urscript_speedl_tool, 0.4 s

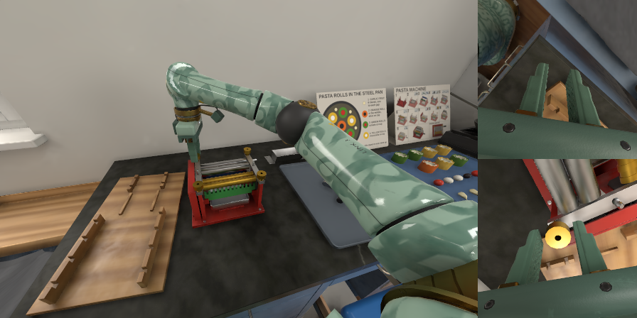R -138 276 427, -1 100 0, 3 0 -100, 34. L -448 287 9, -1 100 -1, -70 0 71, 22. Base. Head -29 34. Camera 1348, 0 57 82, 100 0 0

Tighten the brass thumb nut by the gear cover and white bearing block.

speedl(in_tool([-0.001, 0.000, 0.001, 0.00, 0.00, -2.06]), a=5) # right
rq_move(175) # right
speedl(in_tool([0.000, 0.000, 0.000, 0.00, 0.00, 0.00]), a=5) # left
rq_move(205) # left
set_base([0.000, 0.000, 0.000])
set_head([0.00, 0.00])
